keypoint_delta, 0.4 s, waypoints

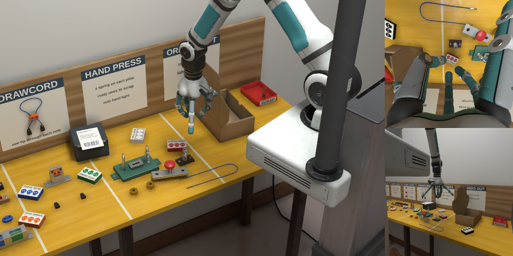R 6 1160 1677, 0 100 4, -93 -1 37, 27, tips 0 -22 147, 113 -37 129, 13 18 147, -13 18 147, -113 -37 129. Base. Camera 1370, 0 59 81, 100 0 0

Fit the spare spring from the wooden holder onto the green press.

R470625502495499494503500488i500500500m500500500r500500500l500500500 B500500500
